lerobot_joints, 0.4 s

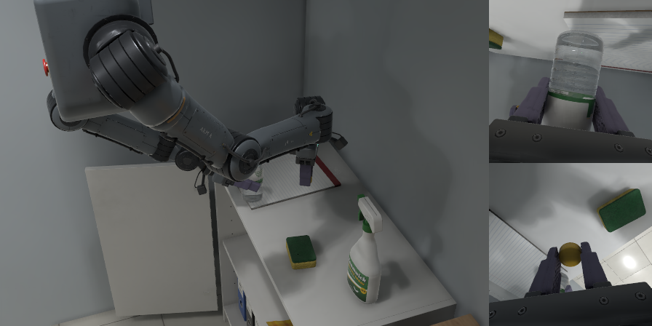R joints 31 -11 -26 53 -51 -83 -70, 494 35 524, -1 0 -100, -51 -86 1, 30. L joints -25 -1 3 84 -20 5 -11, 393 169 446, 86 -29 -42, 32 95 0, 58. Torso joints 673. Base. Camera -56 -1197 1547, 24 77 -59, 95 -31 -3
{"right_j1.pos": 30.9, "right_j2.pos": -10.8, "right_j3.pos": -26.5, "right_j4.pos": 52.9, "right_j5.pos": -51.3, "right_j6.pos": -83.4, "right_j7.pos": -70.3, "right_grip.pos": 32, "left_j1.pos": -25.1, "left_j2.pos": -1.4, "left_j3.pos": 2.9, "left_j4.pos": 83.8, "left_j5.pos": -19.9, "left_j6.pos": 4.6, "left_j7.pos": -11.0, "left_grip.pos": 62, "t1.pos": 672.6, "forward.pos": 0.0, "left.pos": 0.0, "turn_left.pos": 0.0}

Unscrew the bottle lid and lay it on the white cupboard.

{"right_j1.pos": 24.5, "right_j2.pos": -7.6, "right_j3.pos": -34.9, "right_j4.pos": 50.7, "right_j5.pos": -30.0, "right_j6.pos": -73.1, "right_j7.pos": -53.4, "right_grip.pos": 26, "left_j1.pos": -36.2, "left_j2.pos": 2.8, "left_j3.pos": 6.7, "left_j4.pos": 88.9, "left_j5.pos": -23.0, "left_j6.pos": 11.6, "left_j7.pos": -8.3, "left_grip.pos": 56, "t1.pos": 672.7, "forward.pos": 0.1, "left.pos": 0.0, "turn_left.pos": 0.0}
